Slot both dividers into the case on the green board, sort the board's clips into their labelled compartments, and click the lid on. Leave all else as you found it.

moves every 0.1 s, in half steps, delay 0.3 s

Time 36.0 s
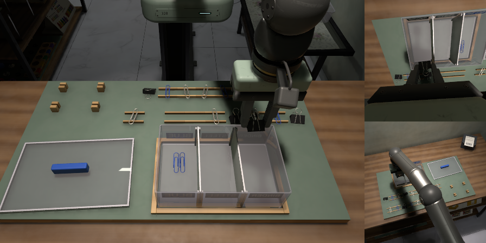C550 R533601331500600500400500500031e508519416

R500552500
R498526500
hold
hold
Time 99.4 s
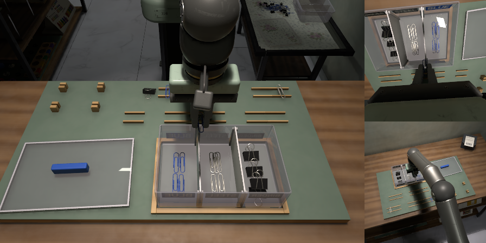C550 R504603333500600500400500500010e495513417

R497570494
R500544500
R500520502
hold
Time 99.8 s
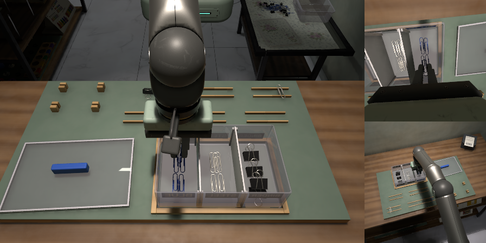C550 R496616324500600500400500500010e491527409

hold
hold
R502500500500500500510
R502500500500500500508
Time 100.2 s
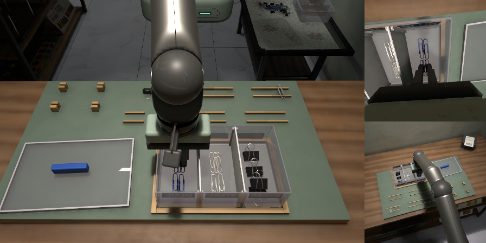C550 R496622324500600500400500500010e491530408

R500500500
hold
R500492500
R500476500
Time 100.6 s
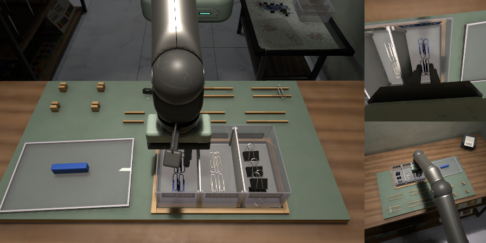C550 R496622324500600500400500500018e491530408

R500452502
R499426506
R495422527
R490438557
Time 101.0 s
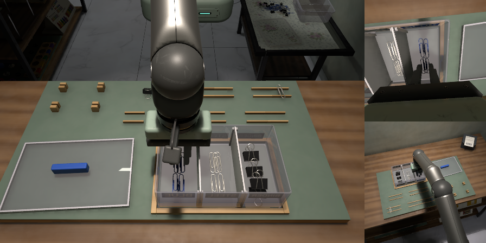C550 R496618324500600500400500500018e491529409

R488464582502500500503
R486488594
R484506596
R484514598
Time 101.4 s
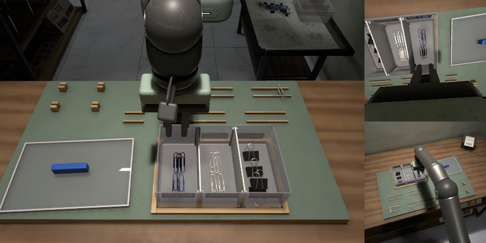C550 R494603333500600500400500500018e490515416

R484522596
R484528594
R486532592
R487538588
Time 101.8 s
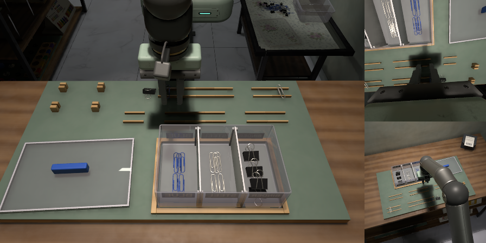C550 R492605355500600500400500500021e489499429

R489538568
R492536539
R496526517
R499512506500500500500
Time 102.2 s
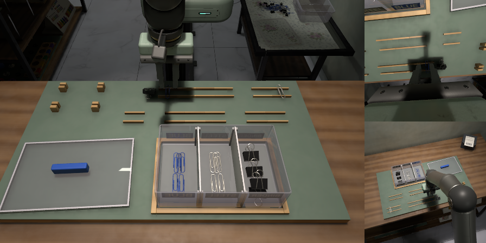C550 R489613375500600500400500500021e487491439

hold
hold
hold
R500510498
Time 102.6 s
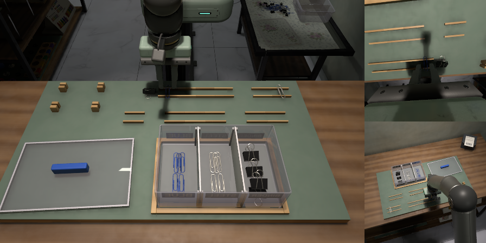C550 R488617378500600500400500500021e487491438

R500520498
R500524498
R500520500
R500512500
R500506500
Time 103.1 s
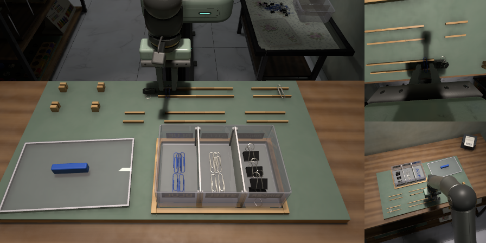C550 R488619378500600500400500500021e487492437

hold
hold
R500500500500500498479
hold
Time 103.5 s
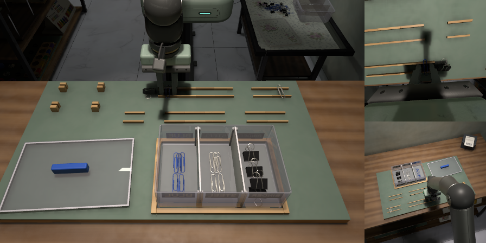C550 R488622378500600500400500500021e487494435

R498500500500500500500
R500500500
R500498500
R501482494
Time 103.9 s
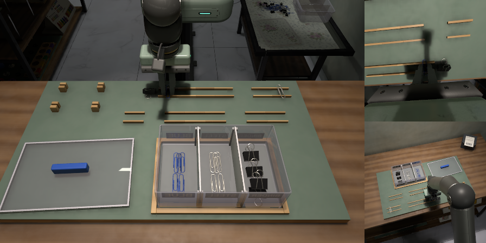C550 R488623378501600500400501500010e486494435

R502464484
R508450457
R511446429
R514450408
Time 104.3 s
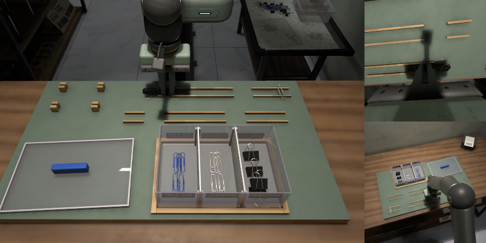C550 R488621377500600500400500500010e487493436

R514458402
R515468396
R515478394
R517488392
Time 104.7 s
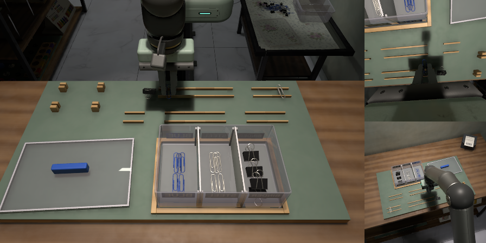C550 R490610363500600500400500500010e487495434

R517494392
R515506396
R514518402
R510546427
